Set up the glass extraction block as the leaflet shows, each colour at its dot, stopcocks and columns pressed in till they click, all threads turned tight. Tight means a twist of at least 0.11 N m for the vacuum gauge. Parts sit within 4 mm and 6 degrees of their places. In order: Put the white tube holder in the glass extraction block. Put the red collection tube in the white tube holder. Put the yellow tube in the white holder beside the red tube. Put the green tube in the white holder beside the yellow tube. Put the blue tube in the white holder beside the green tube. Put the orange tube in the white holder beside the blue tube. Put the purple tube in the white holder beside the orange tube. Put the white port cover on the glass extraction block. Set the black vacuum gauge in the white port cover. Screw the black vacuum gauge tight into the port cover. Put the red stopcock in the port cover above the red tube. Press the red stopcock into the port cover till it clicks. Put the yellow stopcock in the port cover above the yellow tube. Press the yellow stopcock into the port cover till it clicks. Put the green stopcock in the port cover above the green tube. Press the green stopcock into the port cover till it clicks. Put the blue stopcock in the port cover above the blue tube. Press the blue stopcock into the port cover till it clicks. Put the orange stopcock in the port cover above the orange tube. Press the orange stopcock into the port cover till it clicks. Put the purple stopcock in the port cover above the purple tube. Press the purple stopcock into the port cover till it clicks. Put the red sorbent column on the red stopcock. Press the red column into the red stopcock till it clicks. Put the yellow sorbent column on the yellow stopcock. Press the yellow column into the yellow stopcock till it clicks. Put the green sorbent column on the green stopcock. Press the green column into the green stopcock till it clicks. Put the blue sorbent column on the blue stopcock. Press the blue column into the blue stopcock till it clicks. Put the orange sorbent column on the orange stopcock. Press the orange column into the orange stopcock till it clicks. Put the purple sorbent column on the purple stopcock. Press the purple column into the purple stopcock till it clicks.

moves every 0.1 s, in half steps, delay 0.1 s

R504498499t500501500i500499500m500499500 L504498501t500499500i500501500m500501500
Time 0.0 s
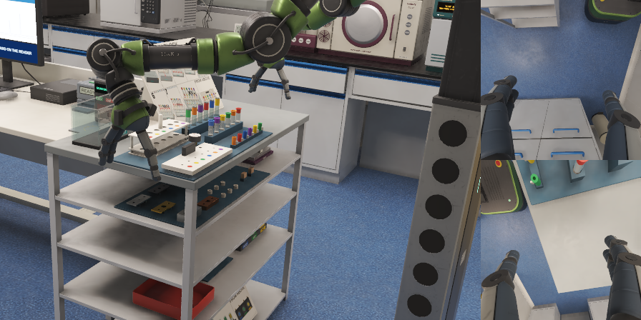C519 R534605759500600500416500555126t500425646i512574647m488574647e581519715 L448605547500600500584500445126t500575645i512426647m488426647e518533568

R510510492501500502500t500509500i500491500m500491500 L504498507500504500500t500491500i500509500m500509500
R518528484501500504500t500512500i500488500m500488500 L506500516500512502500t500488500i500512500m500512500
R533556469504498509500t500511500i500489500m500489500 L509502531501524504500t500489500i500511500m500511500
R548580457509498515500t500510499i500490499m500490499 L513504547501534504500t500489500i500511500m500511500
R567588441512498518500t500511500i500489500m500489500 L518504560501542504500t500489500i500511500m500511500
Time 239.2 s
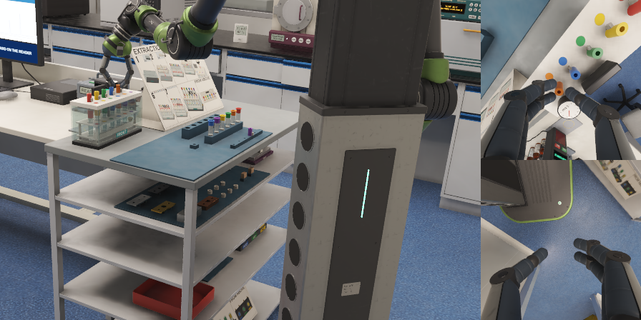C519 R603674636500600500468500595039t500471645i512528647m488528647e618565587 L408594706500600500403500478013t500515646i512485647m488486647e470547637

L520480503
L526490504
L524496504
L516498502
hold
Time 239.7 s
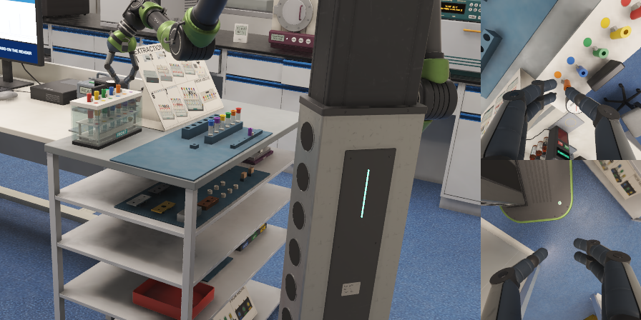C519 R603674636500600500468500595039t500471645i512528647m488528647e618565587 L412591707500600500403500478013t500515646i512486646m488486646e472548637

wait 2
L502506499
L502512499500502500500
L503512497500514500500
L501506496500526500500
L501504494500536500500t500501500
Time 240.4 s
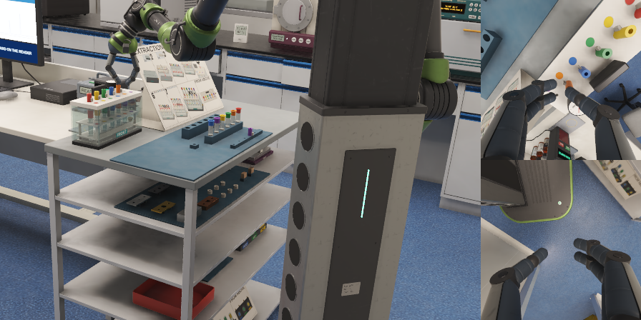C519 R603674636500600500468500595039t500471645i512528647m488528647e618565587 L412592707500600500402500480012t500515645i512486646m488486646e473548637

L501504494500538500500
L502504492500540500500
L502504492500538500500
L501504494500528500500t500502501
hold
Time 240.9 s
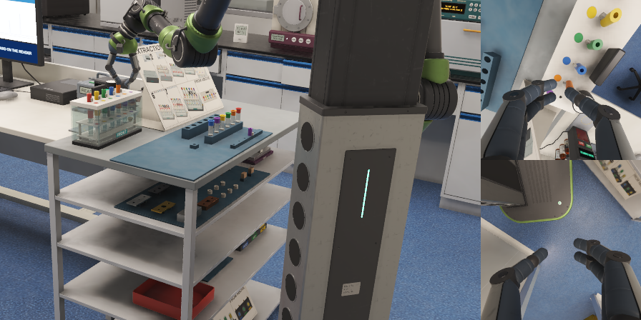C519 R603674636500600500468500595039t500471645i512528647m488528647e618565587 L412592706500600500400500504012t500515645i512486646m488486646e474552632

hold
hold
L501504496500508498500
L501504496500518498500
L500504494500524498500t500503501
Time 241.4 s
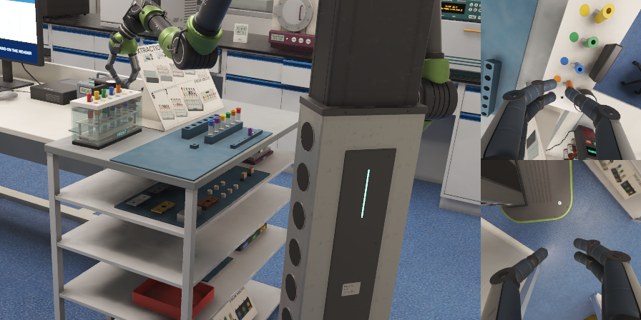C519 R603674636500600500468500595039t500471645i512528647m488528647e618565587 L412592706499600500401499513012t500515645i512486646m488486646e474553631

L500504494500526498500t500503502
L501504496500518500500
L501504496
hold
Lt500503501
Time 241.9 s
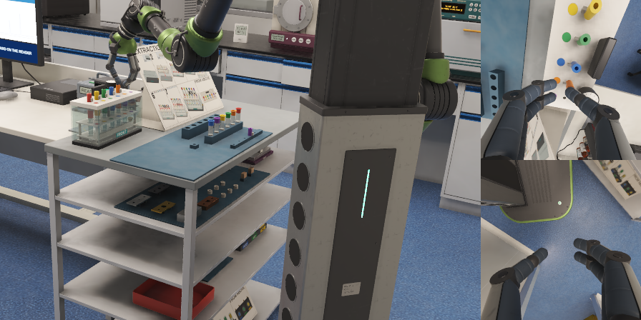C519 R603674636500600500468500595039t500471645i512528647m488528647e618565587 L412592705499600500404499527012t500515646i512486646m488486646e475554629

hold
hold
L500510498
L500514498
L500520498t500504501
L503524497
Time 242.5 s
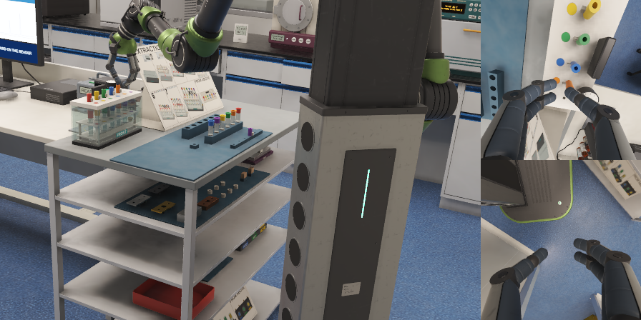C519 R603674636500600500468500595039t500471645i512528647m488528647e618565587 L412592705499600500404499528012t500514645i512486646m488486646e475554629

L503524497t500505502
hold
Lt500506503
hold
Lt500507503
L502518499t500510503i500498500m500498500
L507504498t500511503
L515488500499502496500
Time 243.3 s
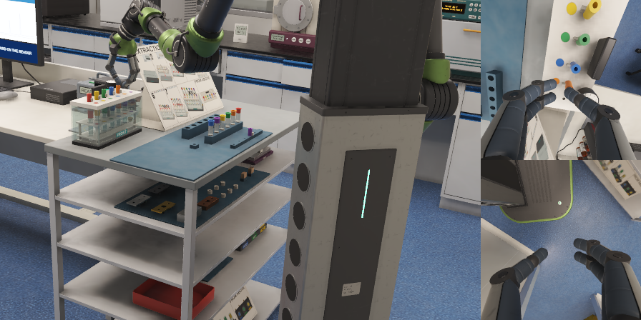C519 R603674636500600500468500595039t500471645i512528647m488528647e618565587 L412593705498600501404498528011t500514644i512485646m488486646e475554629

L541480500499506496500t500510503
L573478504499510498500t500507502
L609484503500514500500t500497499
L630494502500516500500t500494498
L640508503500516500500t500493498
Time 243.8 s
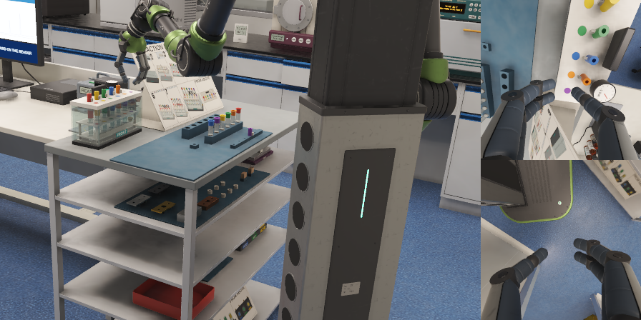C519 R603674636500600500468500595039t500471645i512528647m488528647e618565587 L422590706500600500405500532023t500524647i512484646m488484646e479557627

L641518505500516498500
L641526507500516498500
L639530506500516498500
L637532506498516500500
L637532504500518500500
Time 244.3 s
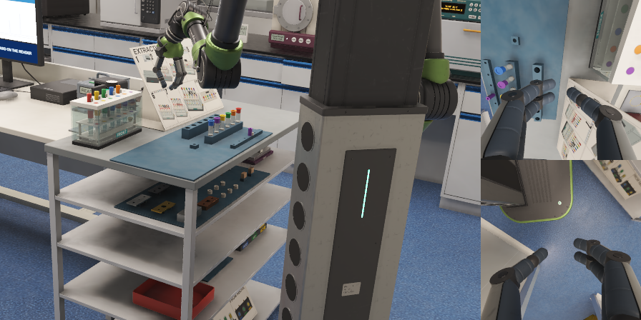C519 R603674636500600500468500595039t500471645i512528647m488528647e618565587 L452594708500600500410500543017t500518645i512484646m488484646e492563621

L637536504500518500500
L637538504500518498500
L637540506500516498500
L635542505500516498500
L633546505500516498500
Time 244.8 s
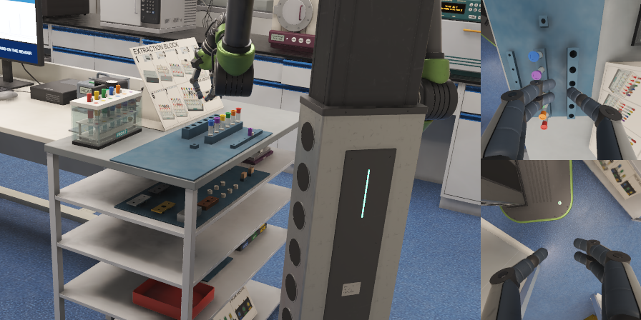C519 R603674636500600500468500595039t500471645i512528647m488528647e618565587 L481602709500600500416500554017t500518645i512484646m488484646e502566616

L631550504500516498500
L627554505500516500500
L616558505500514500500
L592556503500510498500
L562550501500508498500
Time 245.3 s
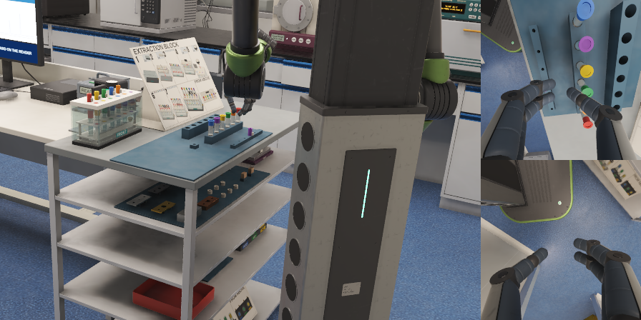C519 R603674636500600500468500595039t500471645i512528647m488528647e618565587 L509613711499600500423499564017t500518645i512484646m488484646e509566615

L531534500
hold
hold
hold
L499498496
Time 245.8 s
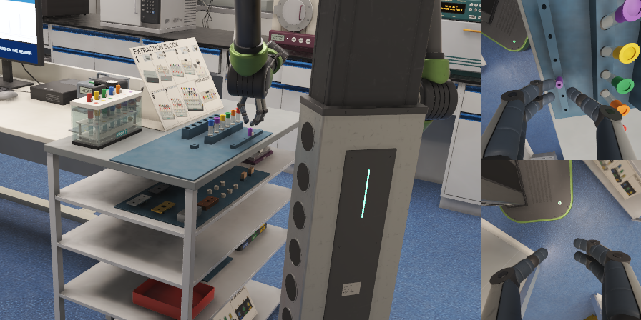C519 R603674636500600500468500595039t500471645i512528647m488528647e618565587 L517620711500600500425500566017t500518645i512484646m488484646e511565615

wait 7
L499500498
hold
hold
L499498498
hold
hold
L499512498
L499524498
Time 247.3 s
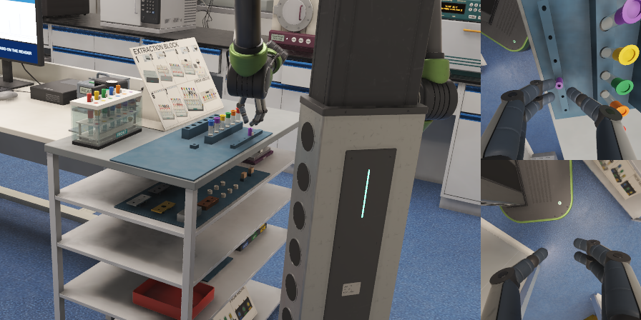C519 R603674636500600500468500595039t500471645i512528647m488528647e618565587 L517620711500600500425500566017t500518645i512484646m488484646e511566615

L499534498
L499532498
L499522498
hold
L500502498
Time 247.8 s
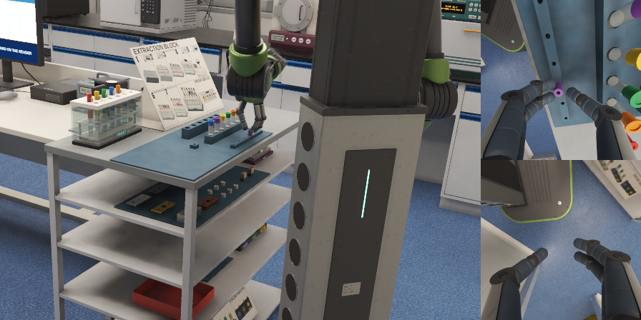C519 R603674636500600500468500595039t500471645i512528647m488528647e618565587 L516626711500600500425500566017t500518645i512484646m488484646e511566615

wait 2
Lt500495500i500504500m500504500
hold
Lt500495500i500504500m500504500
Lt500495500i500505500m500504500
Lt500495500m500504500
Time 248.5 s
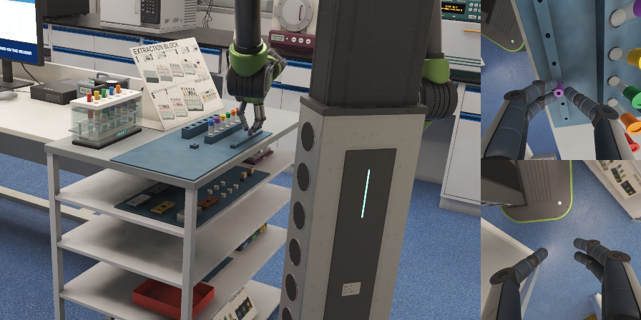C519 R603674636500600500468500595039t500471645i512528647m488528647e618565587 L516626711500600500425500566009t500513645i512487646m488487646e511566615

Lt500495500i500505500m500505500
Lt500498499i500501499m500501499
hold
L499488498
L499468498
L488440499
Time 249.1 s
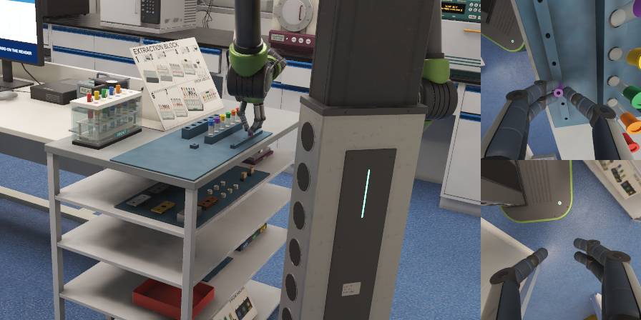C519 R603674636500600500468500595039t500471645i512528647m488528647e618565587 L516626711500600500425500566005t500511646i512489646m488489646e511566615

L469418498
L441408497500498500500
L415414495
L394426494
L382436495
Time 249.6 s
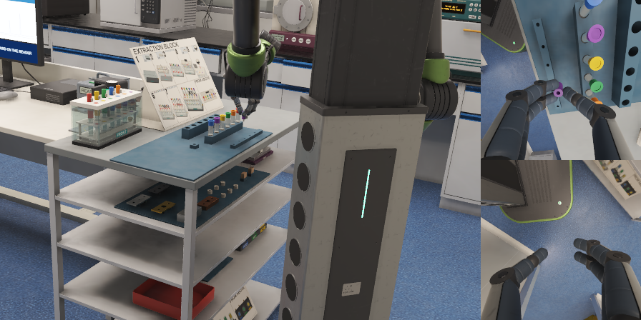C519 R603674636500600500468500595039t500471645i512528647m488528647e618565587 L508610711500600500425500566005t500510645i512489646m488489646e508566614

L375446495
L373452495500498500500
L371458496
L371462496
L369466498500498502500
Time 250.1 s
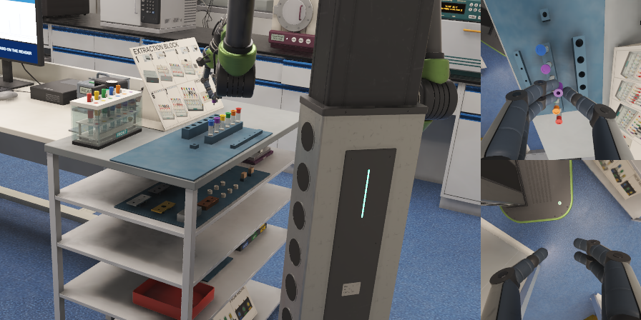C519 R603674636500600500468500595039t500471645i512528647m488528647e618565587 L482599710501600500424501565005t500510645i512489646m488489646e501566615

L369470498
L368472499
L368474499
L368476501
L367480503502498500500
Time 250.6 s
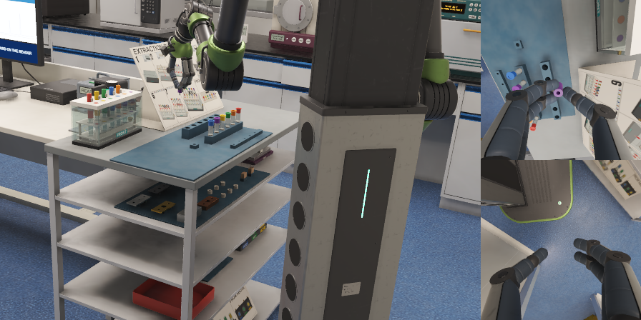C519 R603674636500600500468500595039t500471645i512528647m488528647e618565587 L454592710501600500424501565005t500510645i512489646m488489646e492563621

L367484505
L368486510
L371492513500498502500
L380496517
L403506517
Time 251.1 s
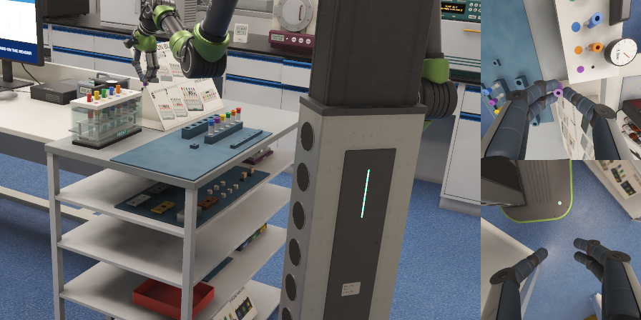C519 R603674636500600500468500595039t500471645i512528647m488528647e618565587 L426589712501600500423501564005t500510645i512489646m488489646e479556628

L433514514
L463516509
L484510504
hold
hold
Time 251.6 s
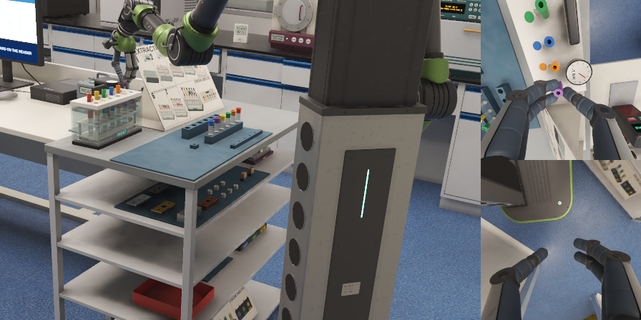C519 R603674636500600500468500595039t500471645i512528647m488528647e618565587 L411592715500600499423501563005t500510645i512489646m488489646e471550633

hold
hold
hold
L502498499
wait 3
L502498499
hold
hold
L502502499
